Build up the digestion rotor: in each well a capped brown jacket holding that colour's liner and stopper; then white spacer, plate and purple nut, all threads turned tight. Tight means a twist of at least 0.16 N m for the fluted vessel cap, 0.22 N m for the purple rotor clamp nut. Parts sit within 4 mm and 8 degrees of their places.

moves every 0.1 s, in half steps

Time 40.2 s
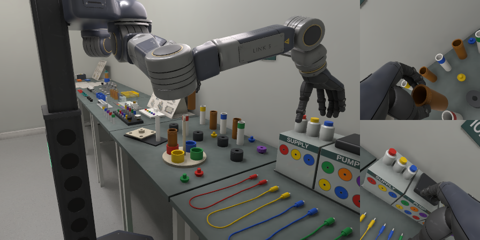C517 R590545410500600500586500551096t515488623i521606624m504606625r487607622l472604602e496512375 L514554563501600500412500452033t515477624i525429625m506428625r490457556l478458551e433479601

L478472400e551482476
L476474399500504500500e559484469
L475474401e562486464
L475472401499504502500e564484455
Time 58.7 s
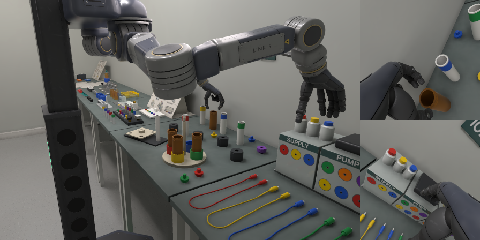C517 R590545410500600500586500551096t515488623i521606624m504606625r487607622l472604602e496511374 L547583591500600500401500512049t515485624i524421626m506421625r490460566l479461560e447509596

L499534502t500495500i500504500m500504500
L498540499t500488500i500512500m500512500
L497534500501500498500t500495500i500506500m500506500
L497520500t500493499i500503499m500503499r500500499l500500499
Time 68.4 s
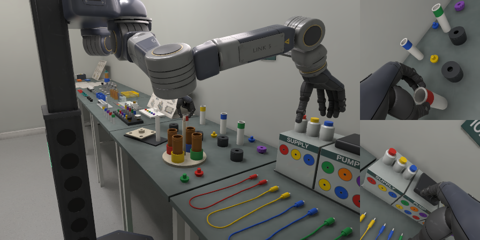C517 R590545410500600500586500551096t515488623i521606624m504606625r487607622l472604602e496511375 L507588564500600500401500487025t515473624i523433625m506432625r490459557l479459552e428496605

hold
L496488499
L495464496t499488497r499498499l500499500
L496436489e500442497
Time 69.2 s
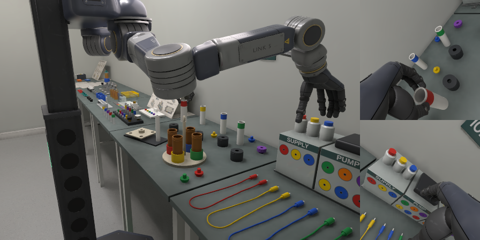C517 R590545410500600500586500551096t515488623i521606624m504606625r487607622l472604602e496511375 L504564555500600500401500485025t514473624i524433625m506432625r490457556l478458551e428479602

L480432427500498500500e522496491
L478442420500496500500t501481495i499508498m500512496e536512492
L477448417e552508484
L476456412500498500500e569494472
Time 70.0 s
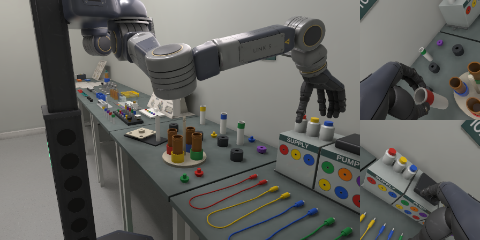C517 R590545410500600500586500551096t515488623i521606624m504606625r487607622l472604602e496511375 L495547516500600501402501481025t514473624i524433625m506432625r490457556l478458551e455477589

L474522408500496500500e599514409
L478534423e581520413
L482534444e555524434
L489524469e530522460
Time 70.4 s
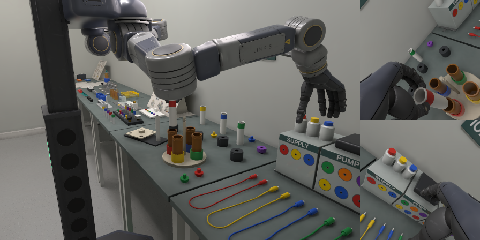C517 R590545410500600500586500551096t515488623i521606624m504606625r487607622l472604602e496511375 L491554501500600501402500480025t514473624i524433625m506432625r490457556l478458551e472481571

L493512490e511510486
hold
hold
hold
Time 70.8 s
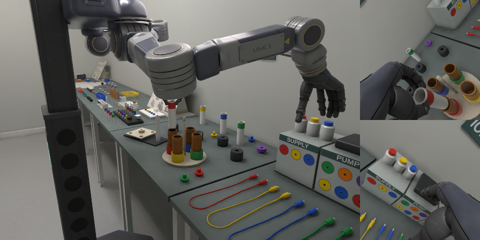C517 R590545411500600500586500551096t515488623i521606624m504606625r487607622l472604602e496511375 L491555501500600501402500480025t514473624i524433625m506432625r490457556l478458551e474482569

hold
L498496499502500501500
L497496498504500501500
hold
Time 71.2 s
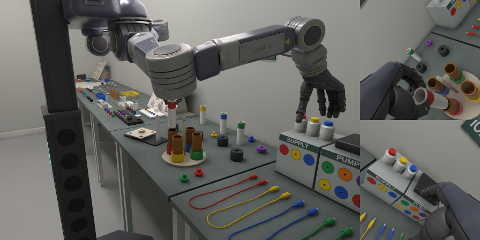C517 R590545410500600500586500551096t515488623i521606624m504606625r487607622l472604602e496511375 L491555500500600503402500480025t514473624i524433625m506432625r490457556l478458551e474482568

hold
L497498500
hold
L497500500
L496508502
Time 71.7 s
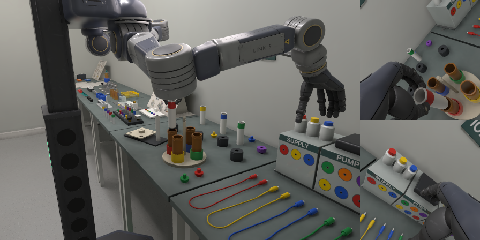C517 R590545410500600500586500551096t515488623i521606624m504606625r487607622l472604602e496511375 L491555500500600503402500480025t514473624i524433625m506432625r490457556l478458551e474482568

L496516502
L497520500
L497524500
L497536500e508518489
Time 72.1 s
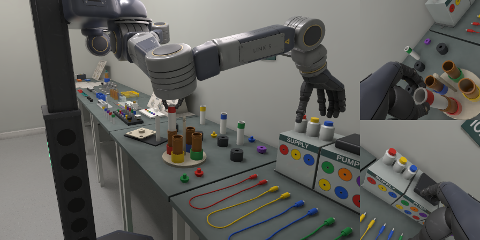C517 R590545410500600500586500551096t515488623i521606624m504606625r487607622l472604602e496511375 L491559500500600503402500480025t514473624i524433625m506432625r490457556l478458551e475485567

L497550500e510528490
L497556500e510534490
L497556500e510532487
L496554502
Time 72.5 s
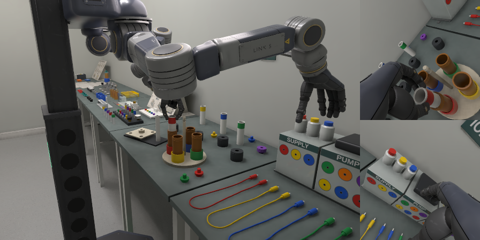C517 R590545410500600500586500551096t515488623i521606624m504606625r487607622l472604602e496511375 L491573500500600503402500480025t514473624i524433625m506432625r490457556l478458551e478491565

L496554502
L497546500
L497534500
L497518500
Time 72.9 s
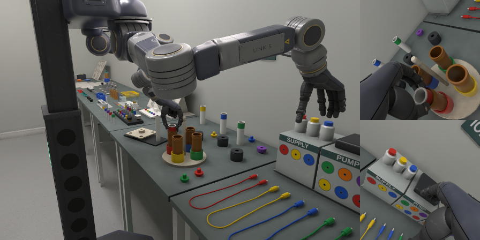C517 R590545410500600500586500551096t515488623i521606624m504606625r487607622l472604602e496511375 L491582500500600503402500480025t514473624i524433625m506432625r490457556l478458551e478499563

hold
hold
hold
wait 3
Le502492494
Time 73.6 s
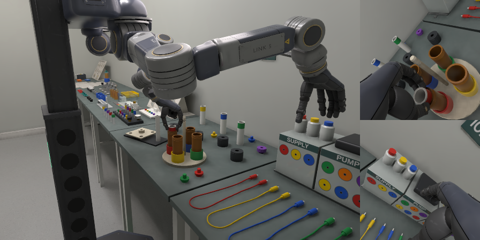C517 R590545410500600500586500551096t515488623i521606624m504606625r487607622l472604602e496511375 L491582500500600503402500480025t514473624i524433625m506432625r490457556l478458551e478499563

L497496500
hold
hold
Lt502485496i499506499m500509497
L497494500t500495499i500502500m500503499
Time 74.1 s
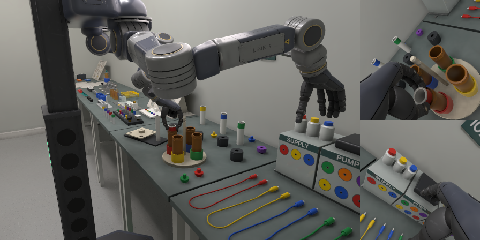C517 R590545410500600500586500551096t515488623i521606624m504606625r487607622l472604602e496511375 L491582500500600503402500480025t514473624i524433625m506432625r490457556l478458551e479498563

Lt500501500i500499500m500499500
Lt500502500i500498500m500498500
Lt500503500i500497500m500497500
Lt500503500i500496500m500496500
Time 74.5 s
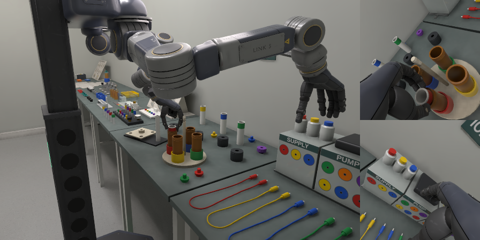C517 R590545410500600500586500551096t515488623i521606624m504606625r487607622l472604602e496511375 L491581500500600503402500480030t515476624i524431625m506429625r490457556l478458551e479498563

Lt500504500i500498500m500498500r500500501
Li500498500m500499500r500501502l500500503
L499494502r500502506l501502505
L498472503r500501503l501503504
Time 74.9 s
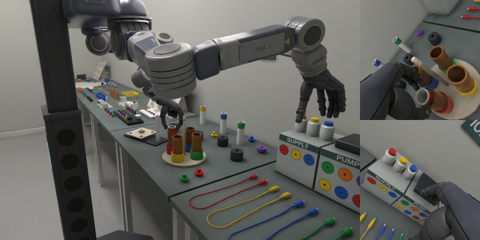C517 R590545410500600500586500551096t515488623i521606624m504606625r487607622l472604602e496511375 L491581500500600503402500480036t514479624i524428625m506427625r490458559l478459554e479497563

L498446509i500499500r500501506l501502504
L510434533r500501505l500501504e473444545
L523438563500498500500t501502500i500498500m500498500l500500503e453432572
L530460586e434446588
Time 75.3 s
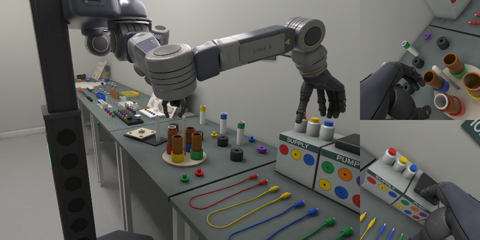C517 R590545410500600500586500551096t515488623i521606624m504606625r487607622l472604602e496511375 L493570505500600503402500479037t514480624i524427625m506427625r490459565l478461559e473487572

L534486598r500500501e424464588
L534504604498498499500e420474580
L537508603e421478568
L537508603e427482550
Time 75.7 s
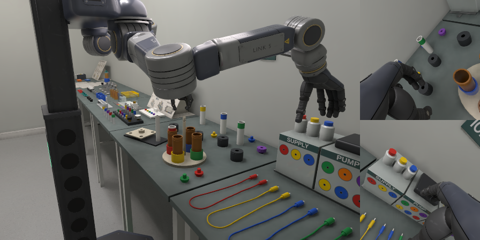C517 R590545411500600500586500551096t515488623i521606624m504606625r487607622l472604602e496511375 L501568526500600502402500478040t515481624i524426625m506425625r490459566l478461559e455480589

L537508601500498500500e433484542
L536510602e440486533
L536510602498498499500e449486524
L536508602e461490515
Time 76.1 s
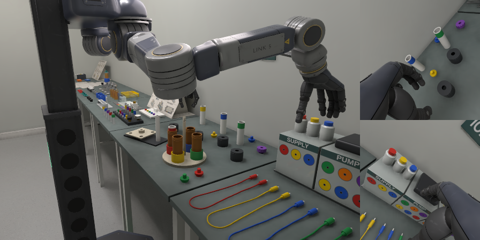C517 R590545410500600500586500551096t515488623i521606624m504606625r487607622l472604602e496511375 L511570551500600501403500477040t515481624i524426625m506425625r490459566l478461559e442477597

L537508603e470488510
L537508603500498500500e480494507
L537508601e482512511
L537508601498498499500e486520512
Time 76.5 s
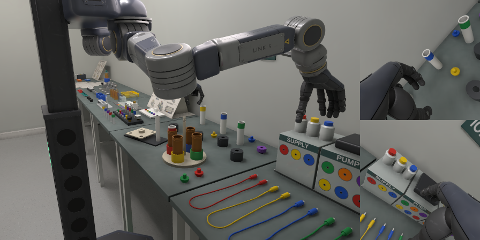C517 R590545410500600500586500551096t515488623i521606624m504606625r487607622l472604602e496511375 L519572574499600501403500476040t515481624i524426625m506425625r490459566l478461559e436476599

L536510602e488530513
L534510604e494534511
L536510602500498500500
L537512601
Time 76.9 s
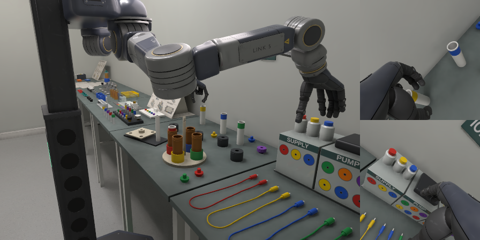C517 R590545410500600500586500551096t515488623i521606624m504606625r487607622l472604602e496511375 L528574597500600500403499474040t515481624i524426625m506425625r490459566l478461559e435483601

L536518595
L526524575501500498500
L515528549
L505518524501500498500
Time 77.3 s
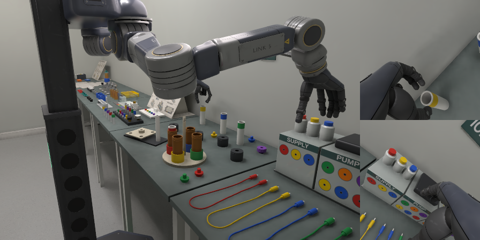C517 R590545411500600500586500551096t515488623i521606624m504606625r487607622l472604602e496511375 L534579612500600499403499474040t515481624i524426625m506425625r490459566l478461559e437497602

hold
hold
hold
L497514500
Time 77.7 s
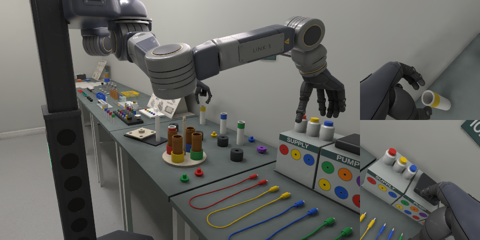C517 R590545410500600500586500551096t515488623i521606624m504606625r487607622l472604602e496511375 L534580614500600500403500474040t515481624i524426625m506425625r490459566l478461559e437498602

L499530502t500496500i500504500m500504500e509514494
L498534499t500488500i500511500m500512500
L498530499t500488500i500511500m500512500
Lt500495499i499502500m500503499
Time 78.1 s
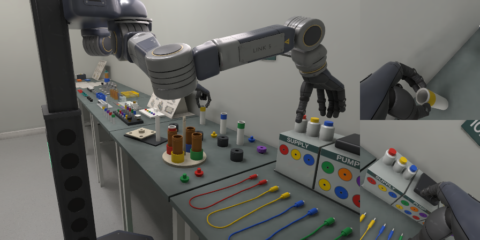C517 R590545410500600500586500551096t515488623i521606624m504606625r487607622l472604602e496512375 L534587614500600500403500474027t515475625i524433626m507433626r490459566l478461559e438501601

L496508499t501488496i499502498m500503497r500500497l501500498
L496506499t502479493i498506497m499506496
Li499508498m499508497r500500497l501499497
Li499509498m499510497r500500497
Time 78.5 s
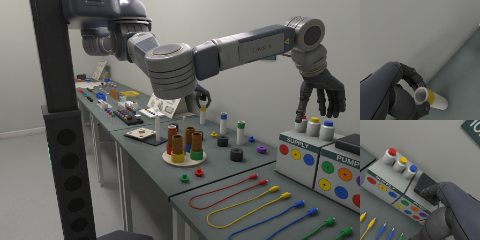C517 R590545410500600500586500551096t515488623i521606624m504606625r487607622l472604602e496512375 L534587614500600500403500474025t516472623i523432625m506432625r490460563l479461557e439502601

Lt501482495i499510498m500510497l501500498
Lr500500497l500500498
Li499509498l500500498e497516500
Lr500499497l500500498e489532502
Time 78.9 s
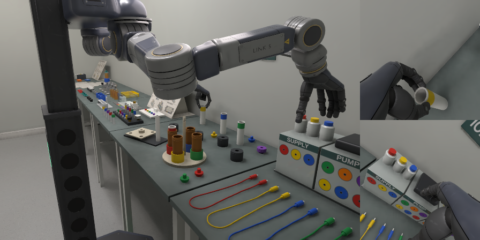C517 R590545410500600500586500551096t515488623i521606624m504606625r487607622l472604602e496512375 L534587614500600500403500474025t516473624i524433625m506432625r490460560l479460554e438503601

L496502499500500500500e482540501
Lr500499498l500499498e486542499
L497490500e488534499
L496466502e488508503
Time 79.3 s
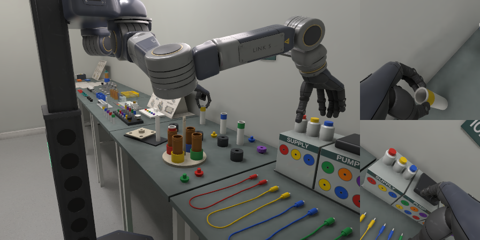C517 R590545410500600500586500551096t515488623i521606624m504606625r487607622l472604602e496511375 L534587614500600500403500474025t515473624i524433625m506432625r490459558l478459552e435510601

L496434495t500487497i499506499m500507498r500499498l500499499e488474509
L492410484t500488497m500506498e486450512
L486406462t501486496i499507498m500508497e479442512
L478422436500498500500t501483495i499508498m500509497r499499500e483440510
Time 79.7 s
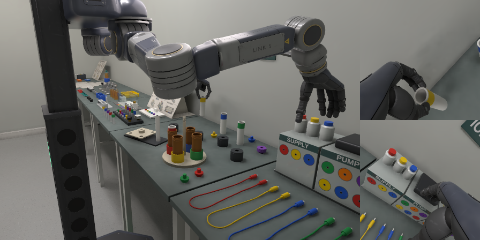C517 R590545410500600500586500551096t515488623i521606624m504606625r487607622l472604602e496511375 L533570610500600500403501474026t515473624i524433625m506432625r490458556l478458551e430501604

L474442418500496500500t502481495i499509498m500510497
L472458408
L471468403500498500500
L469472401500496500500i498509497e505468496
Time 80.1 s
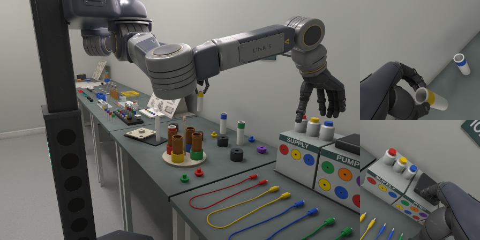C517 R590545410500600500586500551096t515488623i521606624m504606625r487607622l472604602e496512375 L528560590501600501404501472025t515473624i524433625m507432625r489457556l478458551e428491604

L469472401e512470494
L469472401497498500500e519476492
L470472400497498500500e526480489
L469472401500496500500e531480489
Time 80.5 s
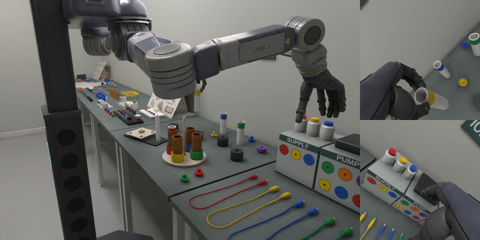C517 R590545410500600500586500551096t515488623i521606624m504606625r487607622l472604602e496511375 L522554568501600500405501470025t515473624i523433625m507432625r489457556l478458551e431485603

L468472400500496500500e540482483
L469472401e549468475
L469472401499498502500e553462470
L469472401499496502500e561470463
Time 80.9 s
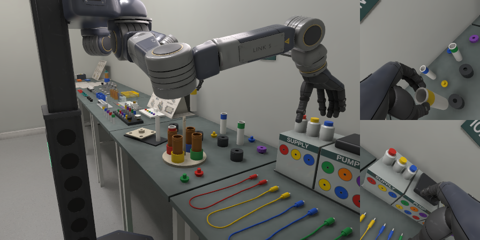C517 R590545410500600500586500551096t515488623i521606624m504606625r487607622l472604602e496511375 L515548547501600501405501468025t515473624i523433625m507432625r489457556l478458551e441479598

L469472401e564480458
L469472401500498500500e569480449
L468474403500498500500e569486445
L469472401500496500500e571486436
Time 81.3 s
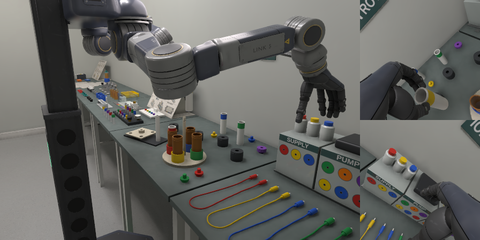C517 R590545410500600500586500551096t515488623i521606624m504606625r487607622l472604602e496511375 L509543525501600501406501465025t515473624i523433625m507432625r489457556l478458551e456475587

L469472401e570482425
L469472401500498500500e564482418
L469472401500498500500e559486412
L469474401500496500500e552488404
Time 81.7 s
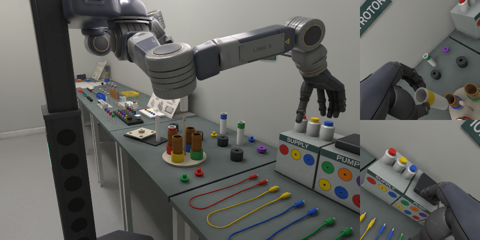C517 R590545410500600500586500551096t515488623i521606624m504606625r487607622l472604602e496511375 L504537506501600501407501463025t515473624i523433625m507432625r489457556l478458551e470471569

L468486403e546496402
L470506407498498499500e542508401
L474536425e535522414
L483570457500498500500e529538442
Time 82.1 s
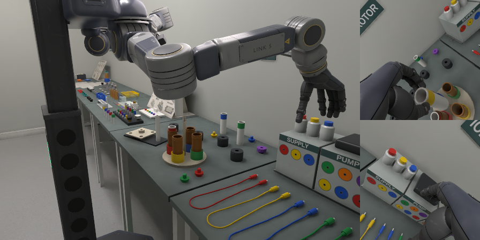C517 R590545410500600500586500551096t515488623i521606624m504606625r487607622l472604602e496511375 L498537485502600500408502461025t515473624i523433625m507432625r489457556l478458551e479472549

L492584484e521544466
L497572498
L496548502
L496520502
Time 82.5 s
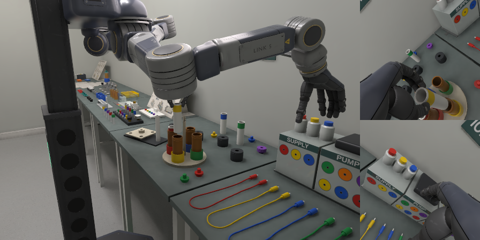C517 R590545411500600500586500551096t515488623i521606624m504606625r487607622l472604602e496511375 L497554481501600501408501461025t515473624i523433625m507432625r489457556l478458551e483480543

L496502499
L497498500
hold
L499502502
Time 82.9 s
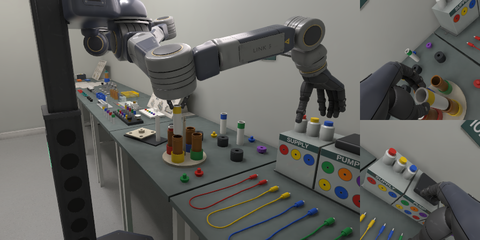C517 R590545410500600500586500551096t515488623i521606624m504606625r487607622l472604602e496511375 L497554481501600501408501461025t515473624i523433625m507432625r489457556l478458551e483481543

L498510499502502501500t503481494i499508498m499510496
L498518496
L497522498
L497528500e503512490
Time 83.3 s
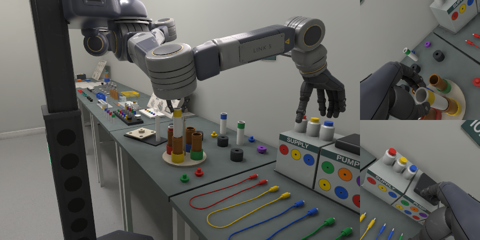C517 R590545410500600500586500551096t515488623i521606624m504606625r487607622l472604602e496511375 L497558480500600502408501461025t516473624i524433625m506432625r489457556l478458551e483483542

L496542502e504520488
L496552502e505530486
L497556500e505534486
L497556500e504536485
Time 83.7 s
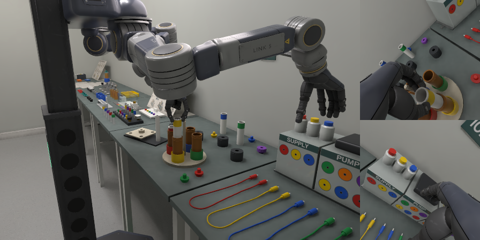C517 R590545410500600500586500551096t515488623i521606624m504606625r487607622l472604602e496511375 L497569480500600502408501461025t516473624i524433625m506432625r489457556l478458551e485489540

L497556500e504534488
L497550500e502532487
L497538500e501526488
L496526502e500518493
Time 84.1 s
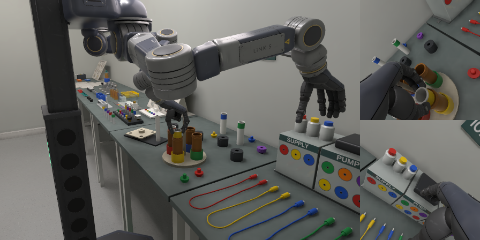C517 R590545410500600500586500551096t515488623i521606624m504606625r487607622l472604602e496512375 L497579480500600502408501462025t516473624i524433625m506432625r489457556l478458551e485496538

hold
L497502500
Lt501481495m500509497
hold
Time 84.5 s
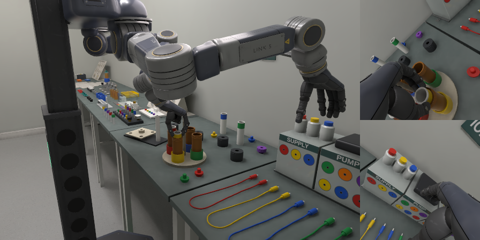C517 R590545410500600500586500551096t515488623i521606624m504606625r487607622l472604602e496511375 L497582480501600501408501461025t516473624i524433625m506432625r489457556l478458551e485496537

L497496500t500490498i500505499m500505499
L497494500t500499500i500501500m500501500
L499494502t500501500i500499500m500499500
Lt501502500i500497500m500498500
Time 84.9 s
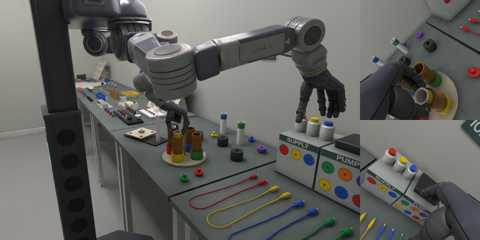C517 R590545410500600500586500551096t515488623i521606624m504606625r487607622l472604602e496511375 L497581480500600501408501461028t515475625i524432625m506431626r489457556l478458551e485496538

Lt501503500i500496500m500496500
L497498500i500496500
Lt500503500i500498500r500501502l500501501
Lt499502500r500500504l500500503
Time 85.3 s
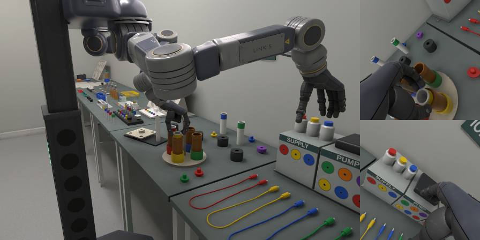C517 R590545410500600500586500551096t515488623i521606624m504606625r487607622l472604602e496511375 L497581480500600501408501461035t516478625i524428625m506427626r490457556l478459551e485496538

L497486500r500501504l500501503
L497462500i500499500r501503504l501502506
L499436502r501502504e497460510
L499414504t500501500r500502503l500500503e494446515
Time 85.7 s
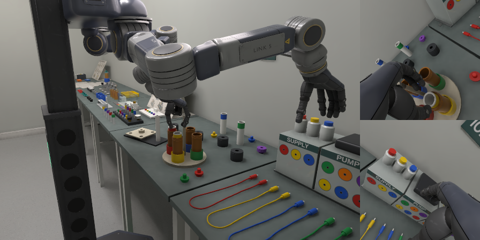C517 R590545410500600500586500551096t515488623i521606624m504606625r487607622l472604602e496511375 L497573480501600501408501461036t515479625i524427625m506427626r490460562l478461557e485491539

L512410511r500500502l500500502e489446527
L537428528r500500502e485454546
L562458544t500502500i500499500m500498500e483472555
L577490554r500500502l501500501e485492556
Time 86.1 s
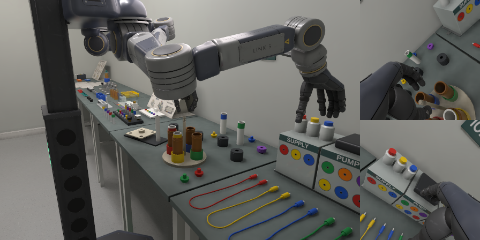C517 R590545410500600500586500551096t515488623i521606624m504606625r487607622l472604602e496511375 L507558487500600502408501461039t515480625i524426625m506426626r490460565l478461559e482482549

L582512557t500501500e487504550
L582522557e489512544
L582524557e491516536
L582522557498500499500e490516533
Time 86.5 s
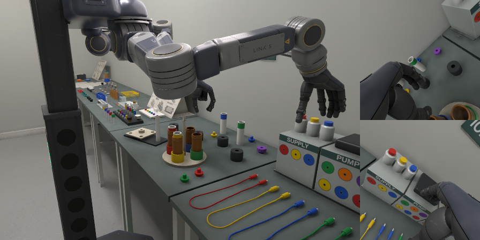C517 R590545410500600500586500551096t515488623i521606624m504606625r487607622l472604602e496511375 L524562498500600501408501462040t515481625i524426625m506425626r490460566l479461560e479483559

L579524558e492520527
L581524556e496524519
L582524557e499526512
L582522557e500526507
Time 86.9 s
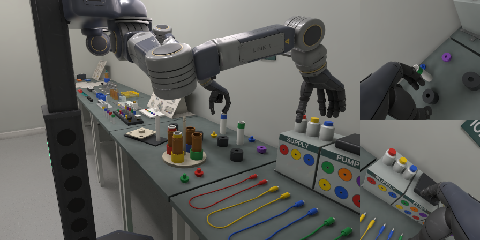C517 R590545410500600500586500551096t515488623i521606624m504606625r487607622l472604602e496511375 L545568513500600501408500462040t515481625i524426625m506425626r490460566l479461560e478488563

L581524556498500499500e503528500
L581524556e505532494
L581524556e509538484
Re502500501 L580528553e511546476
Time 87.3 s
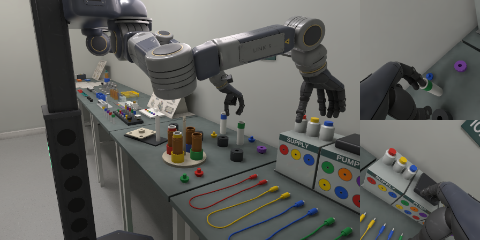C517 R590545410500600500586500551096t515488623i521606624m504606625r487607622l472604602e496511375 L563574525500600500408500462040t515481625i524426625m506425626r490460566l479461560e479495562

L568530546e510544470
L549532532498500499500
L527526518
L508514506
